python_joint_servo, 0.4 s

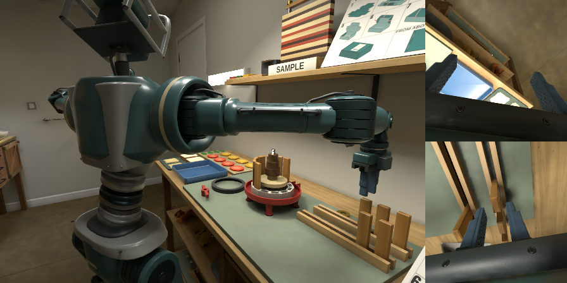R joints 89 78 -96 72 -88 84 -67, 430 -578 171, 0 0 -100, 88 -48 0, 30. L joints 145 84 -116 125 -69 110 -137, 302 359 353, 0 0 -100, 0 100 0, 110. Torso joints 491. Base. Camera -351 -561 461, 80 56 -20, 57 -82 -2
right.servo_j([1.552, 1.354, -1.668, 1.251, -1.538, 1.462, -1.176])
right.gripper.move(0.030)
left.servo_j([2.534, 1.471, -2.031, 2.176, -1.199, 1.923, -2.389])
left.gripper.move(0.110)
torso.move(0.491)
base.move(0.000, 0.000, 0.000)

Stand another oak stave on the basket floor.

right.servo_j([1.464, 1.332, -1.689, 1.223, -1.513, 1.356, -1.189])
right.gripper.move(0.000)
